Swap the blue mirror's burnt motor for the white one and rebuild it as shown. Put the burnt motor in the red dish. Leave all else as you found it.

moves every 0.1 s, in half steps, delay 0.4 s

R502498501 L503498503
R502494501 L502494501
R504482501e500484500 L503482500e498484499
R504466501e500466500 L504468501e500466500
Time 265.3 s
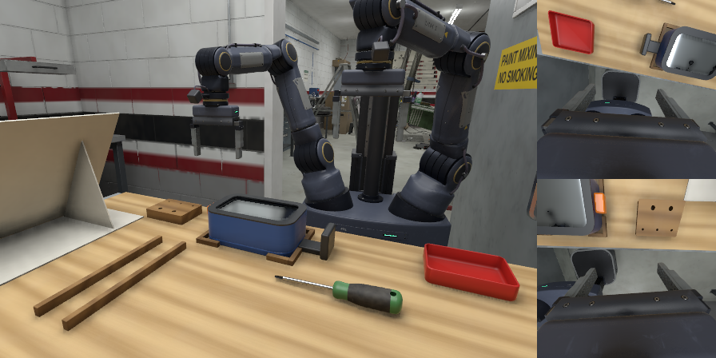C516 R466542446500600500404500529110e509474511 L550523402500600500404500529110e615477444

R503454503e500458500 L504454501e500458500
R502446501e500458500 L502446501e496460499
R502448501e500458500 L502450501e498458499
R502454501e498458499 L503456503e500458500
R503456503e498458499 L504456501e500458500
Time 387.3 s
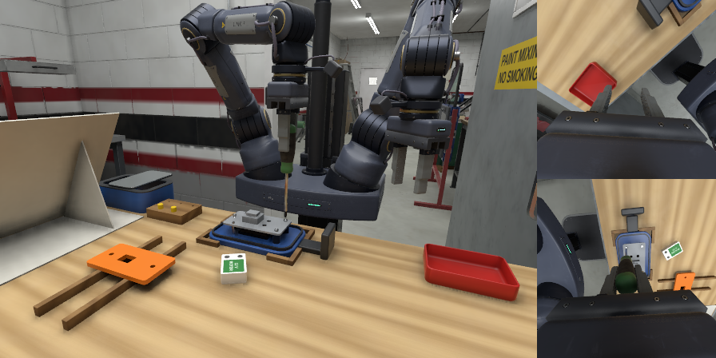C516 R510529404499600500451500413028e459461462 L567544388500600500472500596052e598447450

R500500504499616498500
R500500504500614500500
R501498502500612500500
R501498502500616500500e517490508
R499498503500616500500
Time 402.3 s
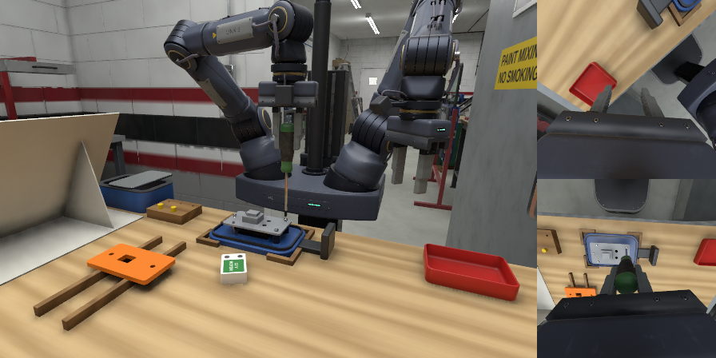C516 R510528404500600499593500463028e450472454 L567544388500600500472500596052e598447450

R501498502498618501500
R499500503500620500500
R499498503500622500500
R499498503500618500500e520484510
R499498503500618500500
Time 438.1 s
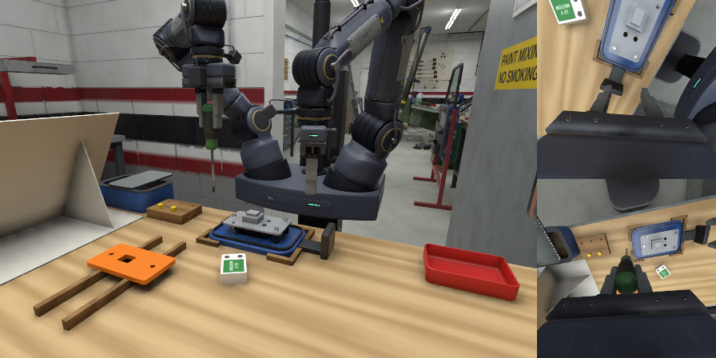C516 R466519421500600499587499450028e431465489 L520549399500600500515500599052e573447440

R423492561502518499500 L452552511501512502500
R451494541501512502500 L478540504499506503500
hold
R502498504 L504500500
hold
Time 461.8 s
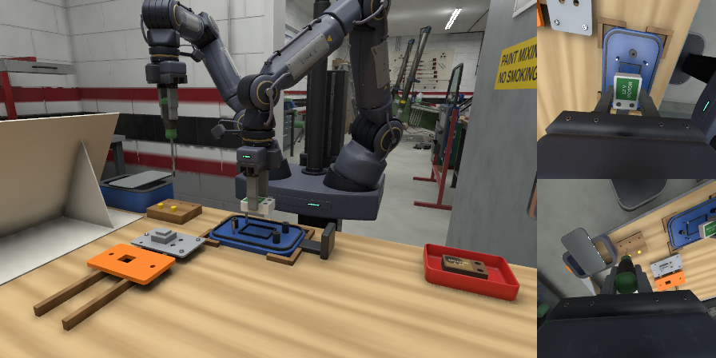C516 R438517442499600499573500432028e445453520 L495560403500600500538500593043e551454433

hold
hold
hold
hold
hold
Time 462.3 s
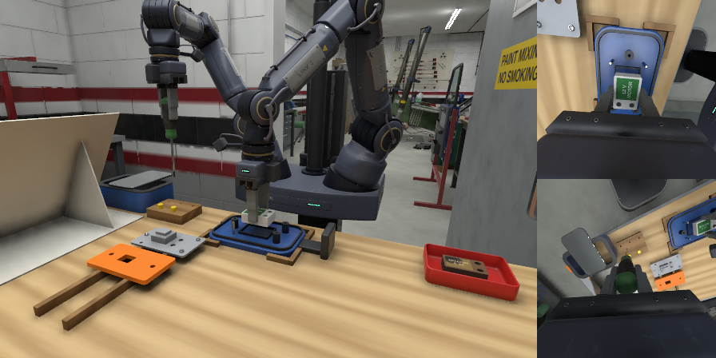C516 R438517442499600499573500432028e446453520 L495566403500600500540500592043e547457432

hold
L501514502498500505500
L499528503497500508500
L501526502498500505500
L500516500497500504500
L500510500
hold
L500502500
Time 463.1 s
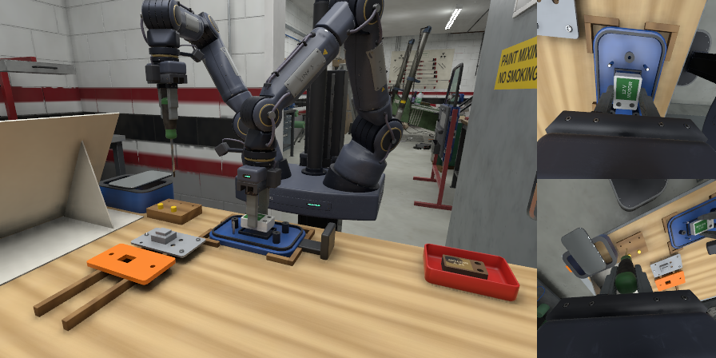C516 R438517442499600499573500432028e446453520 L495570403497600499540503592043e547457431

L503502501
L505502502
L508502503
L511502504
L511502504
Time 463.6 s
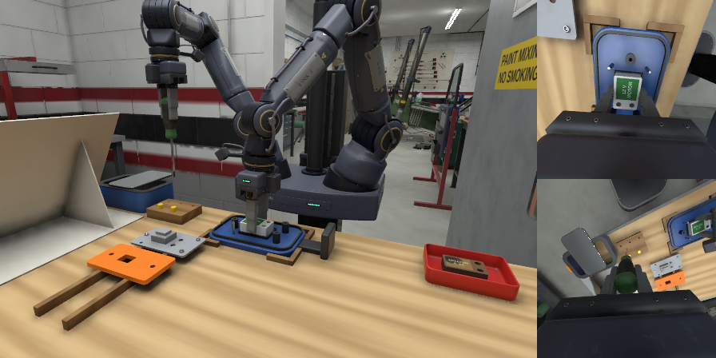C516 R438517442499600499573500432028e446453520 L494572403496600497539504592043e546458431

L506502504501500497500
L505504502504500494500
L503504501504500494500
L500504500505500496500
hold
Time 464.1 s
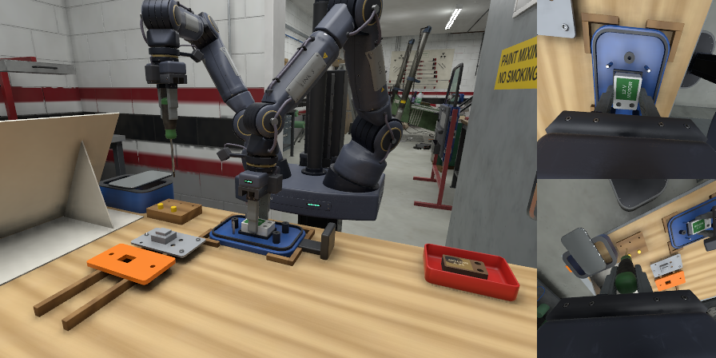C516 R438517442499600499573500432028e445453520 L495573403495600497540504592043e546458431

hold
hold
hold
hold
L501504502500500500519
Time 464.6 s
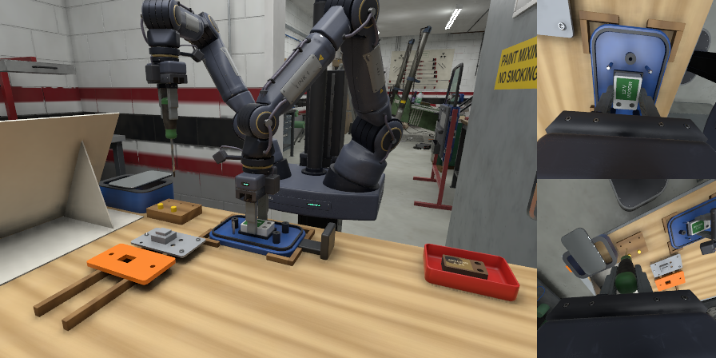C516 R438517442499600499573500432028e446453520 L495573403500600500539500592043e544459429

hold
hold
hold
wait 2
L503472501
L503430501
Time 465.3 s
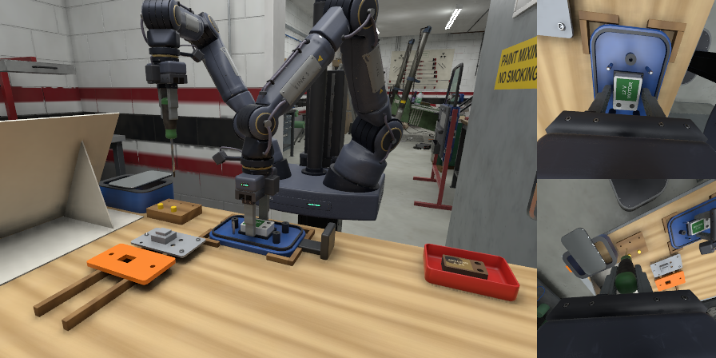C516 R438517442499600499573500432028e445453520 L494574403500600500539500592062e544459429

L488416499500500500490
L463436491500500500500
L432464483
L411484476
L399496474
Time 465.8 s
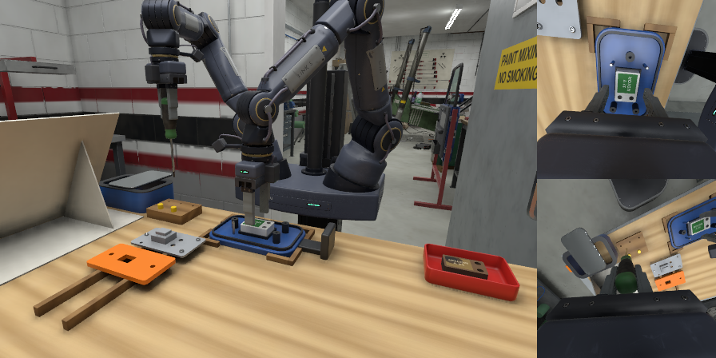C516 R438517442499600499573500432028e446453520 L494564403500600500539500592062e547457431

L398500475
L399500474
L401498474
L411508476
L426526480
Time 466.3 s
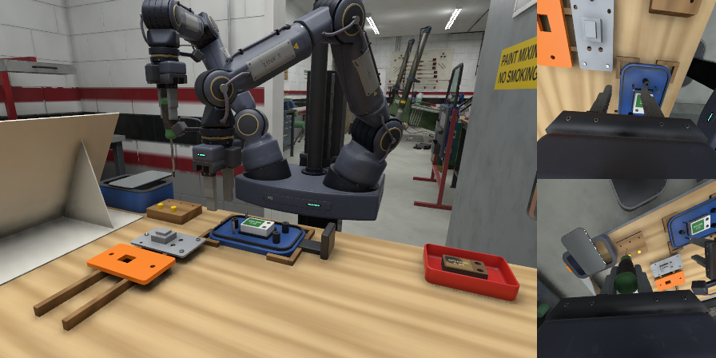C516 R438517442499600499573500432028e445453520 L473558398500600500540500592052e537463430

L451528485
L480514494
hold
hold
hold
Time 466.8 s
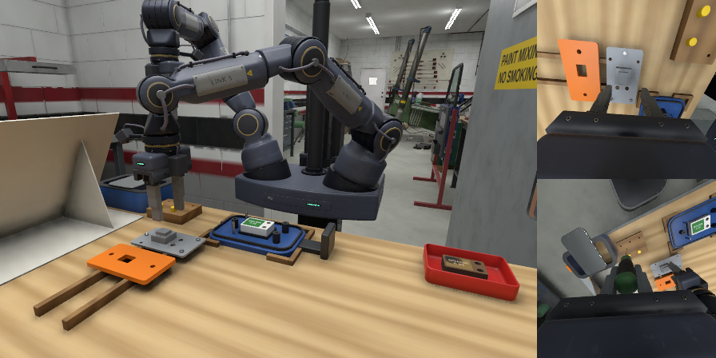C516 R438517442499600499573500432028e446453520 L449561391501600501540499592052e518483426

hold
L500520500
L498542501
L501552502
L503546501
L503528501498502501500
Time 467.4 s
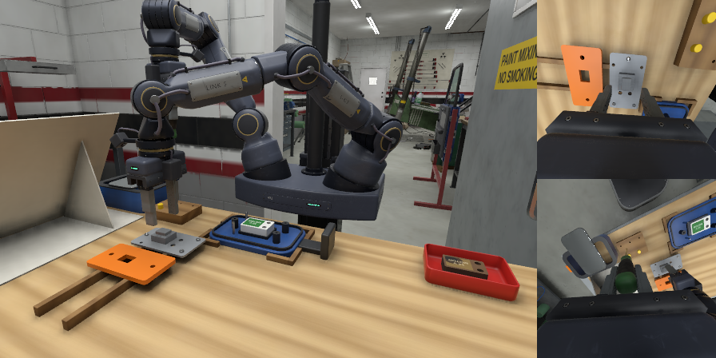C516 R438517442499600499573500432028e446453520 L447562391500600500540500592052e516487426

L503508501
L503500501500500500500
L503498501500500500460
L503498501500500500460
L503498501500500500460
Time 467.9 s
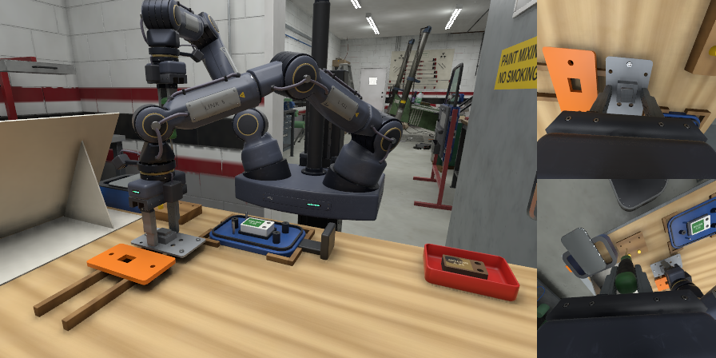C516 R438517442499600499573500432028e446453520 L447573391500600500540500592052e514491425

L503498501
L503498501500500500461
hold
hold
hold
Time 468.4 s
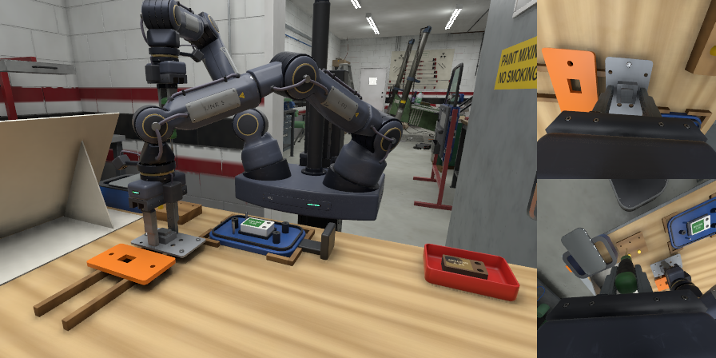C516 R438517442499600499573500432028e446453520 L447574391500600500540500592039e514491425

L503478501
L503458501
L503446501
L504450503
L508454503
L513460505
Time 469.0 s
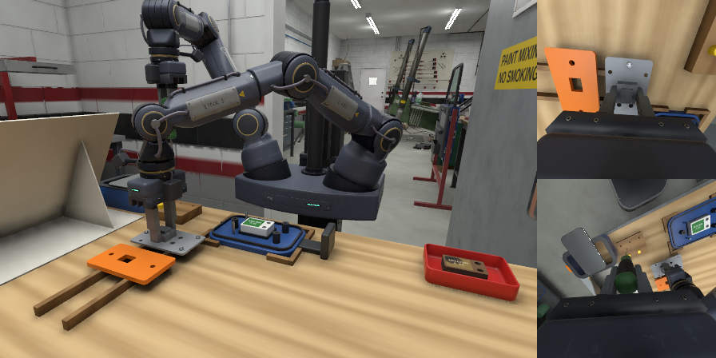C516 R438517442499600499573500432028e446453520 L447571391500600500540500592033e514491425

L531472510
L550486516
L561494518e542440513
L567496519
L565498520
